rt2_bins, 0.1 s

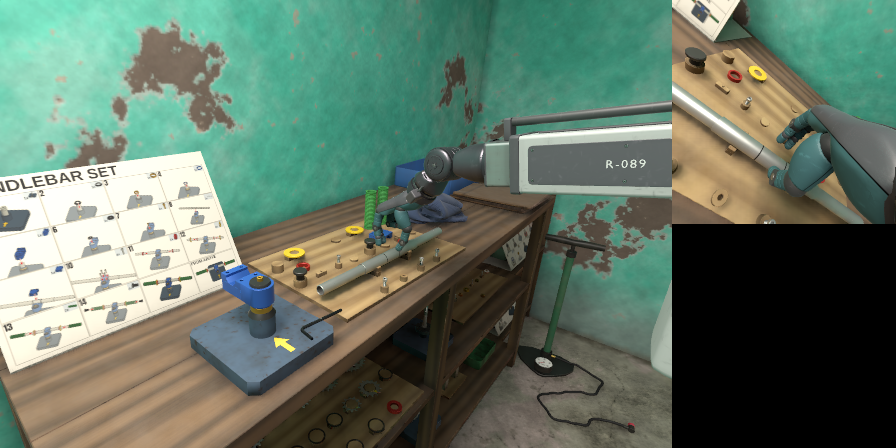R 649 113 68, 0 0 -100, 97 23 0, 35, tips 15 22 122, 24 73 123, 7 73 123, -9 31 78, -18 32 70. Base. Camera 16 683 433, 78 -52 -36, -55 -84 2

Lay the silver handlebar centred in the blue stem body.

0 128 128 123 128 128 128 158 128 128 128 128 128 128 128 128 128 128 128 128 128 128 128 128 128 128
